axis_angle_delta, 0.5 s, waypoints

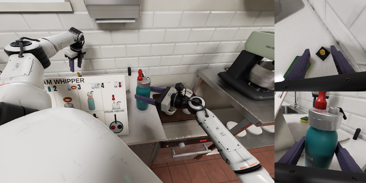R 433 303 1020, -15 97 -21, 99 16 0, 78. L 300 847 1023, -20 44 -88, 91 42 1, 58. Base. Head 43 41. Camera 131 57 1368, 55 51 -66, 68 -73 0

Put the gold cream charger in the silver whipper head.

right position: 0.0 0.0 0.0; rotation: -0.27 0.94 -0.22 0.2; gripper: 6.7
left position: 0.2 0.7 -5.7; rotation: 0.15 0.98 0.16 0.1; gripper: 3.4
base: 0.0 0.0 0.0
